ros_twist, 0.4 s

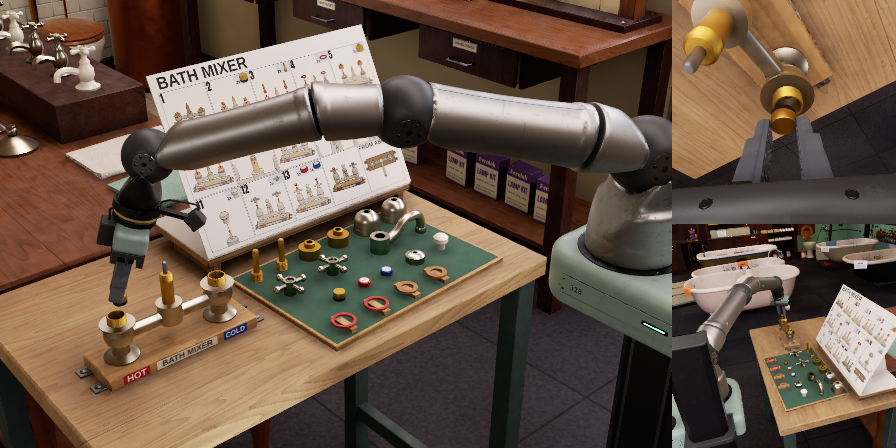R 704 -438 960, 27 -16 -95, 50 86 0, 20. Base. Camera 1186 677 1680, -56 -69 -47, -77 64 -1

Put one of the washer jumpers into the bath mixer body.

twist: {linear: {x: 0.016, y: -0.001, z: -0.009}, angular: {x: 0.00, y: 0.00, z: 0.00}}
gripper: {position: 0.000}
cmd_vel: {linear: {x: 0.000, y: 0.000}, angular: {z: 0.000}}
